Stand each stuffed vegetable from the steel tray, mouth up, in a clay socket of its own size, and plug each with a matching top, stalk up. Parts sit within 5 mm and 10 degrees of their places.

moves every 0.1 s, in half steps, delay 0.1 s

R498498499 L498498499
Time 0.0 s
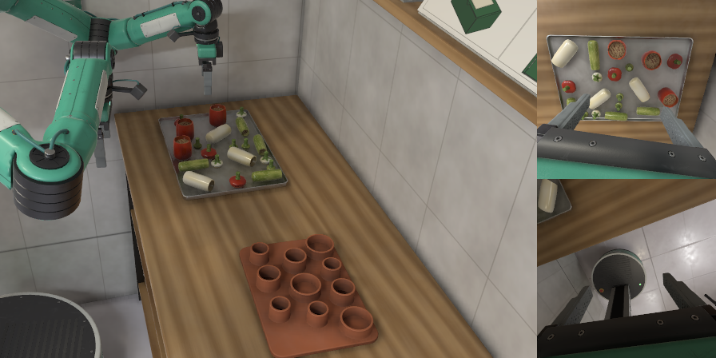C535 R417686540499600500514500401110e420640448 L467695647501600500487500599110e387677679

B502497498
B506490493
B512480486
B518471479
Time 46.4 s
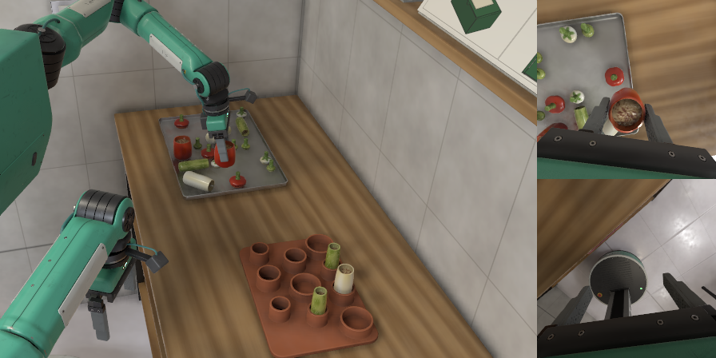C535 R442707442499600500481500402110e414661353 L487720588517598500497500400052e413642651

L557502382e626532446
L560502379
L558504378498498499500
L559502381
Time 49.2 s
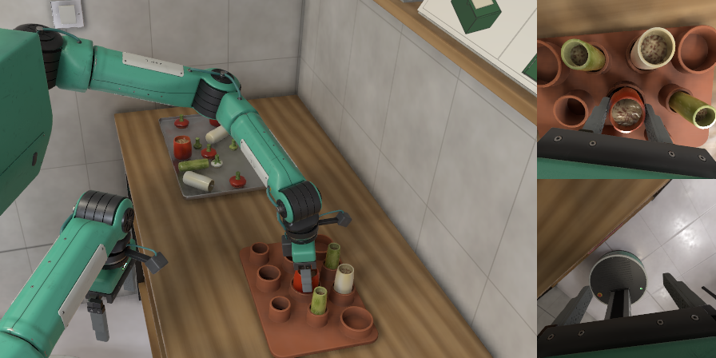C535 R442707441499600500481500402110e414660353 L534740498516599500498500400052e477666577

L499502502498500499518
hold
L499500502500500500500
hold
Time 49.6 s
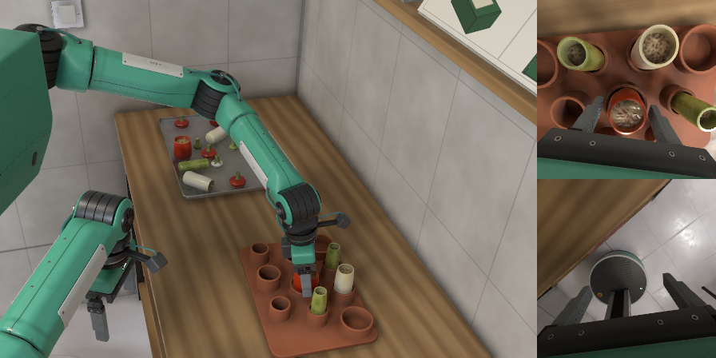C535 R442707441499600500481500402110e414660353 L534740498516599500498500400070e477667577

hold
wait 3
L498498503
hold
hold
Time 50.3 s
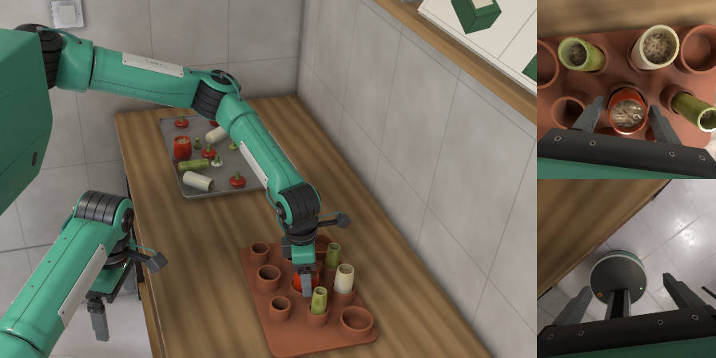C535 R442707441499600500481500402110e414660353 L534740499516599500498500400070e477666577

L499498502
hold
L499494502
L497470501
L495442504
L487412516500498500500
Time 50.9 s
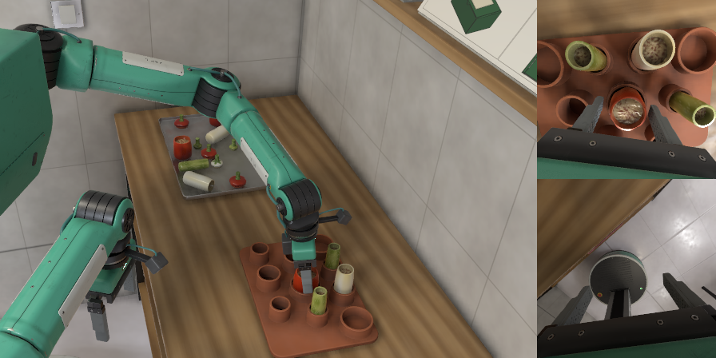C535 R442707441499600500481500402110e414660353 L534734499517599500498500400070e477664579

L478398534501492498500
L459416566501484498500e485456574
L440452597499478497500
L430484614501476496500
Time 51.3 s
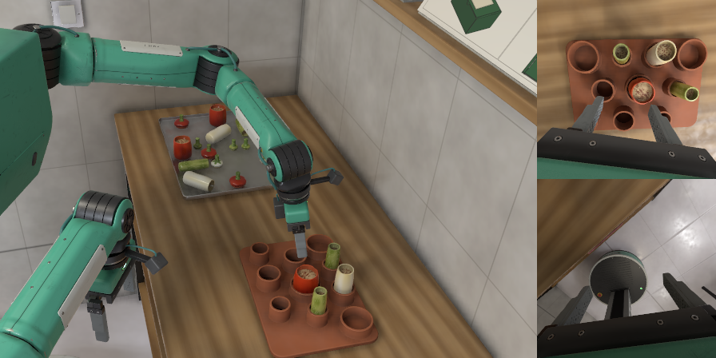C535 R442707441499600500481500402110e414660353 L525717512519598502509500400070e473655595

L428502618502474497500
L428510618501474498500
L428510615501474498500
L425510618502472497500
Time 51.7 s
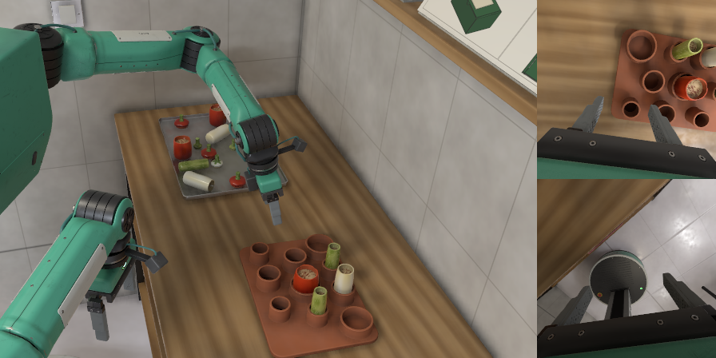C535 R442707441499600500481500402110e414660353 L510718538521598506528500404070e459654619

L426510617502472497500e417486587
L425510618504474498500e411476585
L426510617504474498500
L426510617502474497500
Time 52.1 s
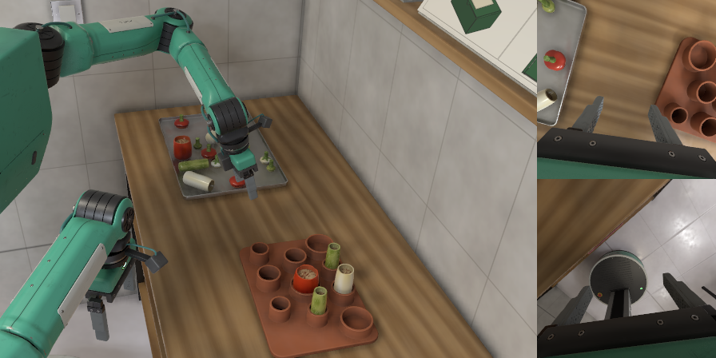C535 R442707442499600500481500402110e414660353 L495721564522597512547500412070e439650638

L426508617502474497500
L428508615504474498500
L427508612504474498503
L426508614504472498500
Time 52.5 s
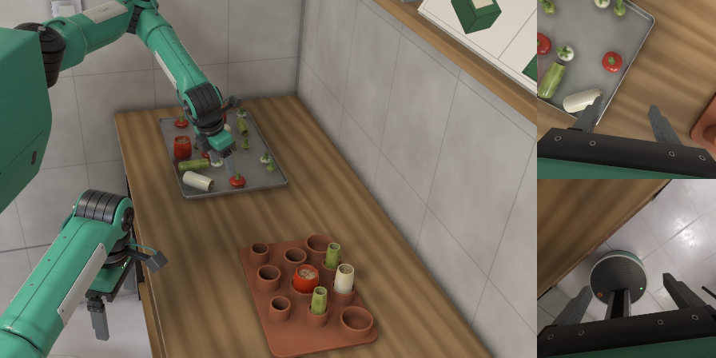C535 R442707442499600500481500402110e414660353 L479723589522596518563500423070e414642651

L425508616504472498500
L426508617505474496500
L429506613505474496500e393456511
L427506612504474498500e398456503
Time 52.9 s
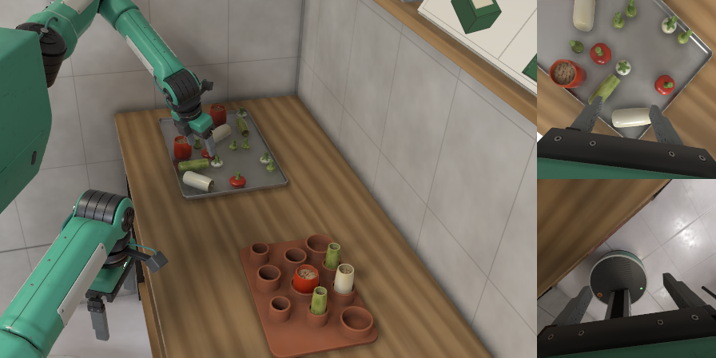C535 R442707442499600500481500402110e414660353 L463725615520595525578500437073e388631655

L431506606504476498500e412460495
L443506587503480499500e435466494
L459502564503486499500
L477500532503492499500
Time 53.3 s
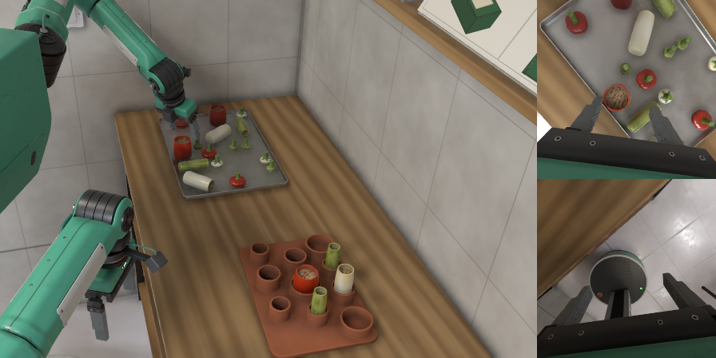C535 R442707442499600500481500402110e414660353 L451727635517594529586500450073e373623654

hold
L498498499
hold
hold
hold
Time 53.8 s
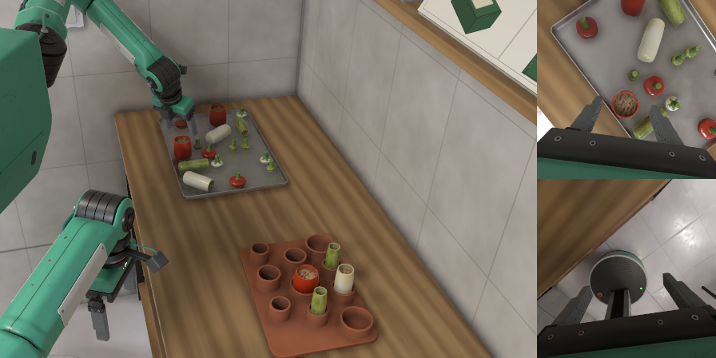C535 R442707442499600500481500402110e414660353 L450727636517594530587500451073e372623654

hold
L498496496
hold
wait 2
L498516499
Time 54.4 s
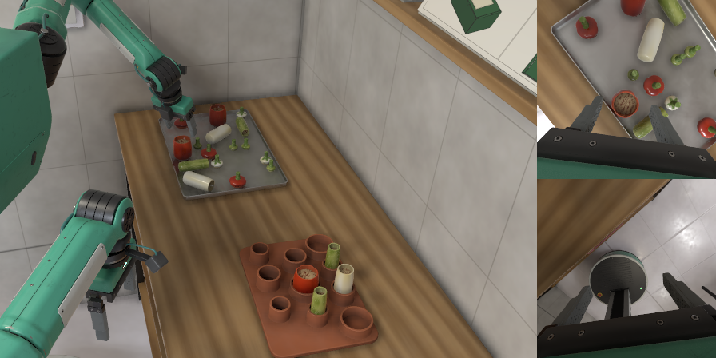C535 R442707442499600500481500402110e414660353 L450727636517594530587500451073e372623654

L501536498
L501550498
L498554499
L498544499
